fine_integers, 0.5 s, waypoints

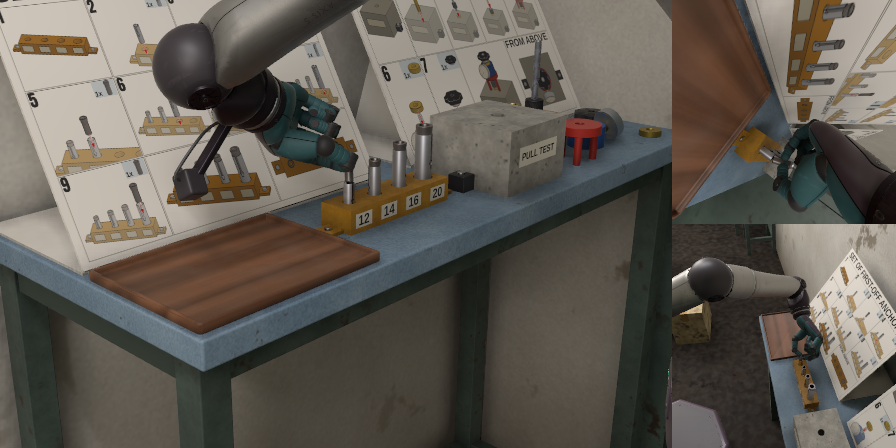R 543 -232 66, -71 -55 -43, 69 -68 -27, 0, tips 18 35 106, 19 54 109, 7 45 66, -10 41 59, -21 41 53. Camera 87 649 364, 45 -82 -34, -88 -48 0
54332,-23232,6552,22278,11566,-15510,0,1801,3485,10607,1870,5401,10854,688,4461,6619,-983,4137,5924,-2138,4087,5319

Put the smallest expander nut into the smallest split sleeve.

54583,-23492,6225,22293,10661,-14781,0,1817,3790,10484,1880,5092,10703,686,4467,6639,-998,4182,5883,-2106,4091,5269
